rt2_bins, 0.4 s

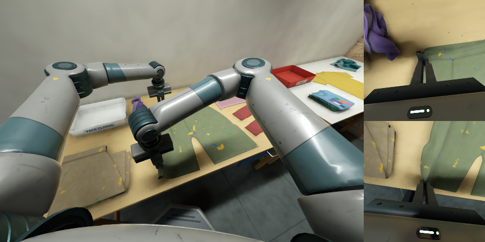R 329 122 896, 0 0 -100, 45 -89 0, 8. L 718 190 855, 0 0 -100, 44 -90 0, 8. Base. Head 5 48. Camera 135 9 1399, 66 6 -75, 9 -100 0

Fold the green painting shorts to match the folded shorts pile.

0 140 104 163 128 128 128 246 134 116 146 128 128 128 241 128 128 128 128 128
